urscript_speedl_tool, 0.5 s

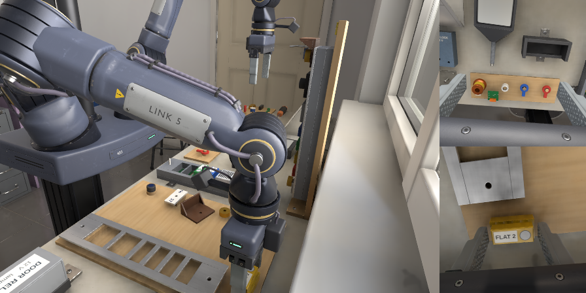R 52 359 323, 0 100 0, 45 0 89, 59. L 126 145 875, 0 100 0, -43 0 -90, 110. Base. Camera 1149, 1 40 92, 100 -3 0

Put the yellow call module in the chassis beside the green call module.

speedl(in_tool([0.000, 0.000, -0.009, 0.00, 0.00, 0.00]), a=5) # right
rq_move(163) # right
speedl(in_tool([0.000, 0.000, 0.000, 0.00, 0.00, 0.00]), a=5) # left
rq_move(0) # left
set_base([0.000, 0.000, 0.000])
